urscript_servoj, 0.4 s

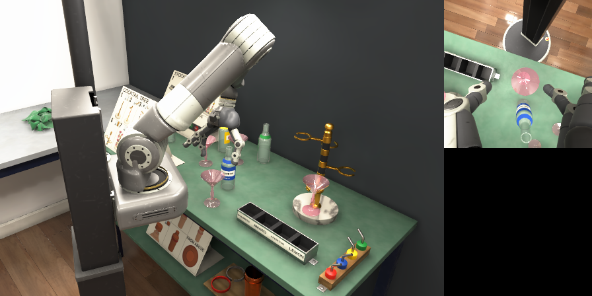R joints 23 42 73 121 -65 86 -79, 359 193 217, -23 -23 -95, -61 79 -4, 107, tips 0 -66 176, 30 125 157, 0 64 178, -30 125 157. Torso joints 832. Base. Camera -97 -917 879, 34 81 -47, 93 -37 3
servoj([0.4078, 0.7355, 1.2686, 2.1198, -1.1301, 1.4977, -1.3747])
rq_move(76)
set_thumb([0.000, -0.066, 0.176])
set_index([0.030, 0.125, 0.157])
set_middle([0.000, 0.064, 0.178])
set_ring([-0.030, 0.125, 0.157])
set_torso([0.832])
set_base([0.000, 0.000, 0.0000])

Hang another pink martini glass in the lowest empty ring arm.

servoj([0.3250, 0.8119, 1.2073, 2.1304, -1.1651, 1.4492, -1.2818])
set_thumb([0.000, -0.067, 0.176])
set_ring([-0.030, 0.124, 0.157])
set_base([0.000, 0.000, 0.0004])
